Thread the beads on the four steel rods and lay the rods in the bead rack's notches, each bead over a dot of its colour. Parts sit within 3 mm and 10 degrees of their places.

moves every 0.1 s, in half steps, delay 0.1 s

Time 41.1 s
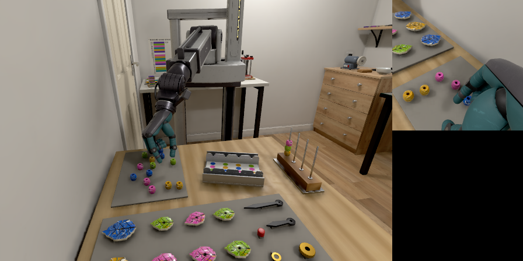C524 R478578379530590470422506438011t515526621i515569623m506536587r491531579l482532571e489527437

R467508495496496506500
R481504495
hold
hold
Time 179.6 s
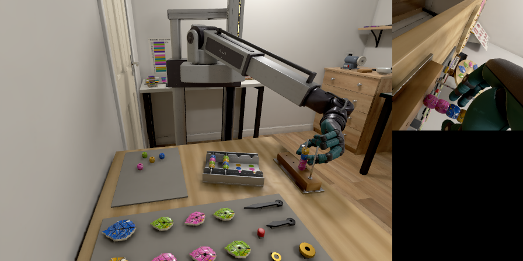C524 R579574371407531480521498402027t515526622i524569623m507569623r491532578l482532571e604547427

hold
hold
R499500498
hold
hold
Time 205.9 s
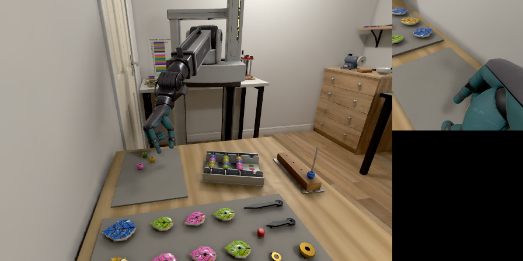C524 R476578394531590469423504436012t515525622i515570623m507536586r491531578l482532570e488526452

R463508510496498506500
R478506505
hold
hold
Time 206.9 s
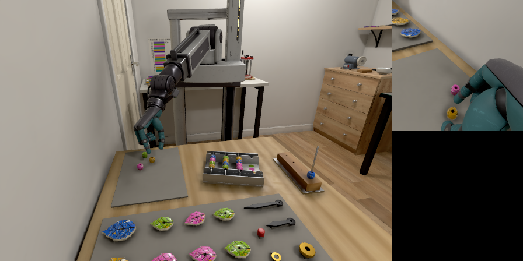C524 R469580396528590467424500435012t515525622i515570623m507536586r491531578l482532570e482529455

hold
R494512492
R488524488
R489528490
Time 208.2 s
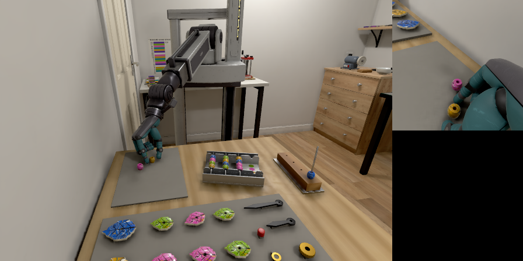C524 R467587394528590467424500435010t515527622i515569623m507536586r491531578l482532570e480535453

Rt500505500i500495500
Rt500505499i501495499
Rt500503500i500498500
Rt501505498i501496499m500500499r500500499
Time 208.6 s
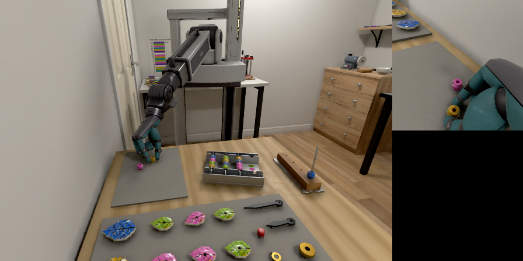C524 R467587394528590467424500435002t515533622i516563622m507536586r491531578l482532570e480535453

Rt501509497i501491498m500499496r500499496l501500497
R499498498t501511496i502488497m500498496l502499496
R502480499m500498496r500499496
R506460498m500498496r500499496l502499496
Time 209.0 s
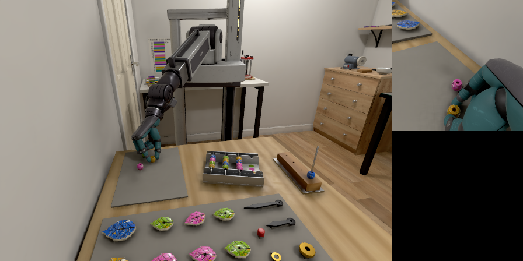C524 R467587394528590467424500435000t515534622i516562622m507534583r492530575l483531567e480535453

R527450493504502498500m500499496r500499496l501499496
R550448485507504495500m500499496r500499496l501499496
R573454477508506492500m500499496r500499496l501500496
R588462473509506492500m500499496r500499496
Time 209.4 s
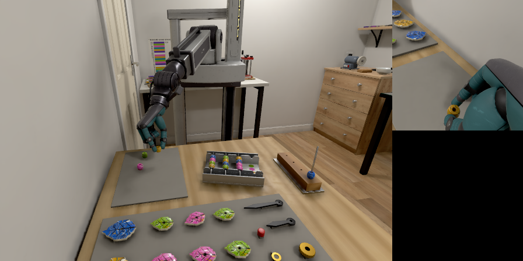C524 R475576392529591469422504437000t515534622i516562622m507533578r492529571l483530562e485526451

R595470472510508493500m500499496r500499496l501500498
R596474474509510496500m500499496r500499496l500500498
R597474473507512497500
R597476473506512498500m500500497r500500497l500501499
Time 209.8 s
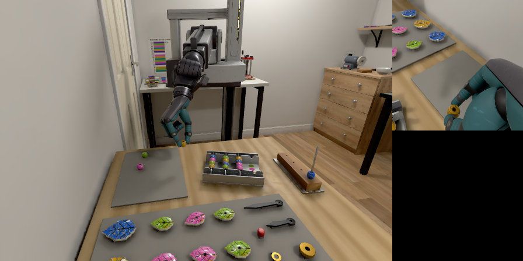C524 R496569386530591473418511443000t515534622i516562622m507532573r492528567l483530558e501518444

R597476473504512498500
R596476474504514500500
R597478473503516501500m500501499r500501498
R598478475499516503500
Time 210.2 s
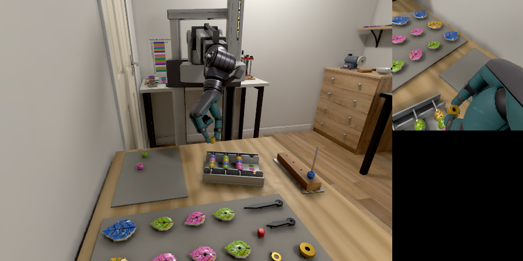C524 R517563381527592473413512453000t515534622i516562622m507532571r492528565l483531557e522513436

R598480475498516505500
R598480475498518505500
R600480474495518504500
R598482475495518504500
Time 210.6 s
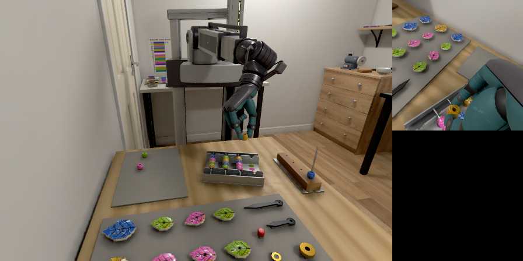C524 R539559375520593468406508465000t515534622i516562622m507533570r492529565l483531557e544510429

R598484475493518505500
R598486475493518505500
R594488477493516503500
R588490477493516503500
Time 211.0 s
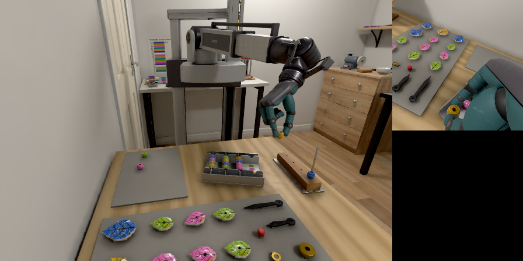C524 R561555370511591461402503479000t515534622i516562622m507533570r492529565l483531557e569509422

R575492481494514502500
R560496483496510502500
R543498488
R525498493500502500500
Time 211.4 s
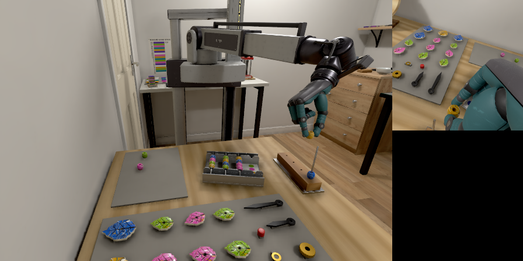C524 R577554366505590457401500488000t515534622i516562622m507533570r492529565l483531557e587509416

R510498498
R501500497
hold
hold
hold
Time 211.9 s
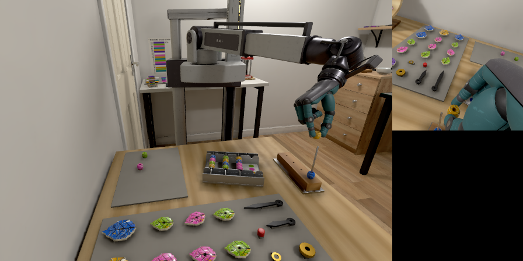C524 R579553365505590457401500488000t515534622i516562622m507533570r492529565l483531557e591509415

hold
hold
R496500500
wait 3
R497502484
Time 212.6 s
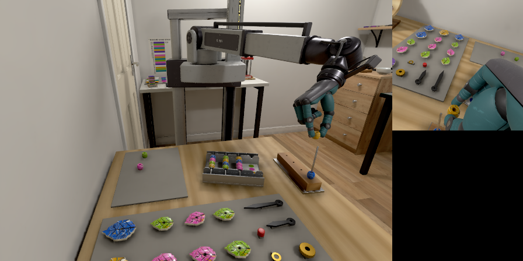C524 R579554366505590457401500488000t515534622i516562622m507533570r492529565l483531557e591509415

R497508473
R499514477
R499518487
R498522494
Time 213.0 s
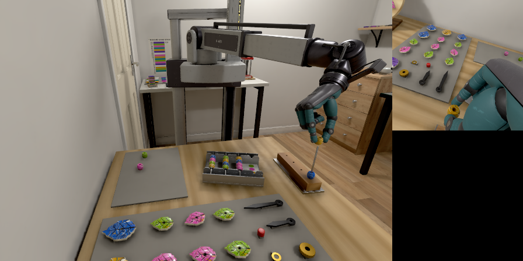C524 R579556361505590457401500488000t515534622i516562622m507533570r492529565l483531557e591510411

R497528499
R500544500
R499556498
R497558499
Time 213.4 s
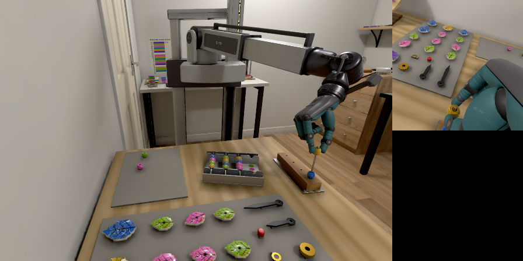C524 R579564361505590457401500488000t515534622i516562622m507533570r492529565l483531557e591517411

R497556499t502510496r499500498
R498544501
R498528501
R498514501
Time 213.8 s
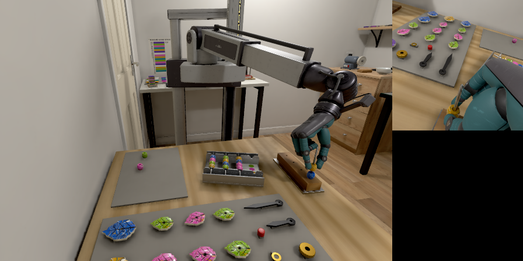C524 R579575361505590457401500488000t516534621i516562622m507533570r492529564l483531557e591527411

hold
hold
hold
Rt500505499i500494499r500500499
Rt499500500i500501500r501500500l501500500
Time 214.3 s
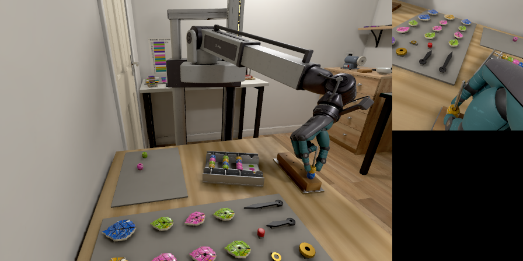C524 R579576361505590457401500488000t516534621i516562622m507533570r492529564l483531557e591528411

Rt500499500r499500500l499500500
Rr499500500l499500500
R499500498t500499500i500501500l500500501
Rl501500500
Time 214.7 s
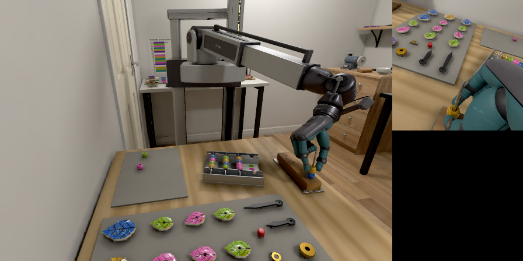C524 R579576361505590457401500488001t516532622i516563622m507533570r491529565l482531557e591528411

Rt500497499i500503500
Rm500500501l501500501
Rt500495500i499504500m500502505r500500503l500500505
Rt500496501i499503501m500501510r500502509l500501509
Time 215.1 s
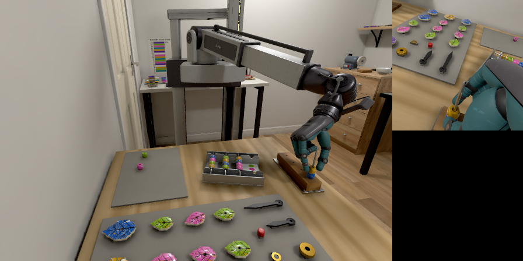C524 R579576361505590457401500488005t515530621i516566622m507533571r492529565l482531557e591528411

R494492507t500497501m500500509l500500506
R489480520501500497500i500501500m499502509r500501506l501500506
R471474528505496496500t500499500m499502507r500501504l500501506
R442476527508488494500m500501503l500502506
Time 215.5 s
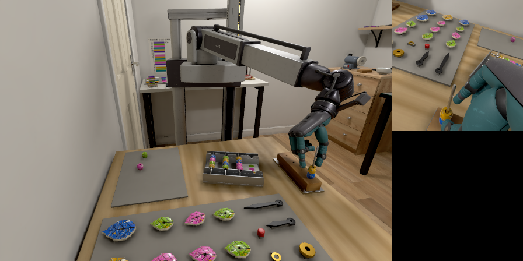C524 R577573364506590457401501488011t515526622i515569623m506535583r492530575l483531566e590526413

R418484522511484491500m500501503r500501502
R402494516512482488500
R396500512510480489500l500500501
R396500512509480490500
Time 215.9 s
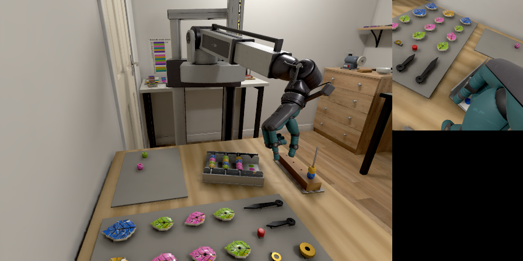C524 R559571369517593466403510476012t515526622i515569623m506536586r492532578l482532570e571520418

R395502515507480491500
R395504515504482494500
R397504514502482495500
R397504514499484494500
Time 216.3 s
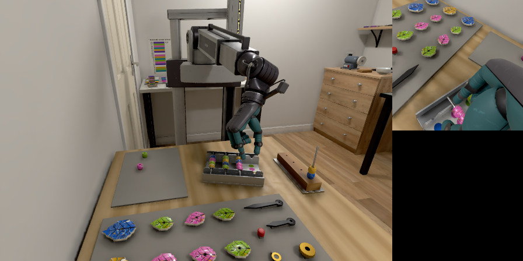C524 R534572373529592475410517461012t515526622i515569623m506536587r492532578l482532570e539518424

R395504515498486496500
R396504516497486497500
R398506516496486500500
R398508516494486501500
